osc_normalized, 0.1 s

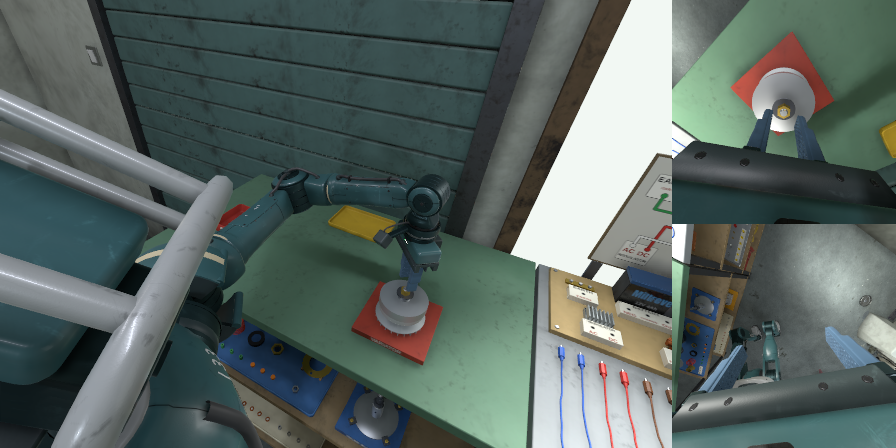R 384 -318 321, 0 0 -100, 0 -100 0, 110. L 464 298 144, 0 0 -100, 0 100 0, 32. Base. Camera 202 -155 633, 17 80 -58, 98 -18 4

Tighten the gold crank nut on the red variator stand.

[0.000, 0.000, 0.000, 0.000, 0.000, 0.000, -1.00, -0.017, -0.004, 0.090, 0.000, -0.001, 0.110, 0.42, 0.000, 0.000, 0.000]
